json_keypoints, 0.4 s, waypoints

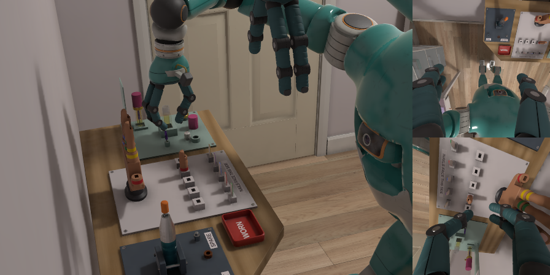R 504 -248 947, 8 2 -100, 94 34 8, 28, tips 0 -23 145, 12 22 147, -12 22 146. L 417 139 1208, 0 0 -100, 0 -100 0, 126, tips 0 75 145, 12 -74 147, -12 -74 147. Base. Camera 668 794 1484, -20 -85 -49, -97 25 -5
{"right": {"points": [494.6, -250.6, 1066.3, 481.8, -256.5, 944.7, 526.8, -240.3, 948.7], "thumb": [0.0, -23.0, 145.1], "index": [11.5, 21.9, 146.6], "middle": [-11.5, 22.3, 146.4]}, "left": {"points": [417.0, 139.8, 1328.0, 417.1, 66.4, 1208.3, 417.0, 212.4, 1207.8], "thumb": [0.0, 75.1, 145.4], "index": [11.5, -74.0, 146.5], "middle": [-11.5, -74.1, 146.5]}, "base": [0.0, 0.0, 0.000]}

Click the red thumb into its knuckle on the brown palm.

{"right": {"points": [466.0, -267.6, 987.7, 453.4, -272.4, 866.1, 498.3, -257.3, 870.2], "thumb": [0.0, -22.9, 145.0], "index": [11.5, 21.9, 146.2], "middle": [-11.5, 22.2, 146.5]}, "left": {"points": [415.9, 139.9, 1327.7, 416.2, 66.6, 1207.9, 416.0, 212.7, 1207.6]}, "base": [0.3, 0.2, 0.000]}
